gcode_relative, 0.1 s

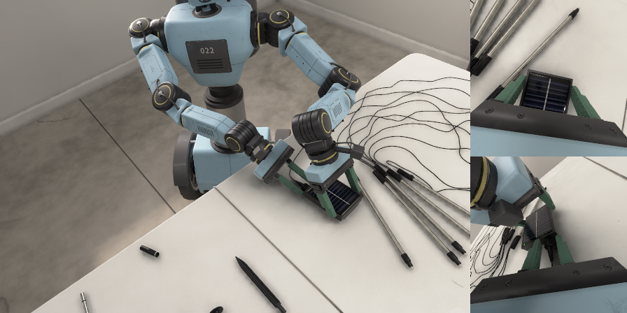R 573 313 21, 47 79 -40, 71 -60 -36, 29. L 622 408 30, 33 38 -86, 76 -64 1, 87. Camera 1159 295 767, -67 -17 -73, -12 99 -12

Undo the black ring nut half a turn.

T1 G91 G1 X0.1 Y-0.1 Z0.0 A0.7 B0.8 C0.0 S28.7
T2 G91 G1 X0.0 Y0.0 Z0.0 A0.0 B0.0 C0.0 S75.0
